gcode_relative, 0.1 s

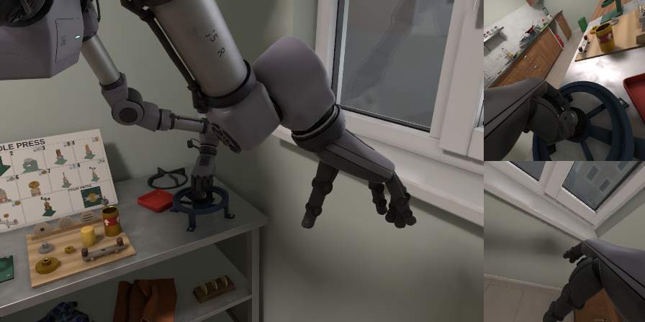R 487 -386 411, 0 0 -100, 100 0 0, 96, tips 15 -12 123, 26 105 124, 5 106 125, -16 106 122, -40 102 103. L 340 383 85, -1 0 -100, 43 90 0, 24, tips 15 -28 124, 22 -66 125, 5 -68 126, -11 -40 59, -27 -38 54. Base. Camera 253 -793 674, 19 91 -37, 98 -21 -1

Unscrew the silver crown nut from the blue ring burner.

T2 G91 G1 X-0.1 Y-0.3 Z-0.4 A0.0 B-0.2 C11.7 S9.7
T2 M100 (thumb) 0.1 -2.0 -1.5
T2 M100 (index) 0.0 1.1 -0.5
T2 M100 (middle) 0.0 1.0 -0.5
T2 M100 (ring) 0.0 -0.6 -1.1
T2 M100 (little) 0.0 -0.6 -1.3
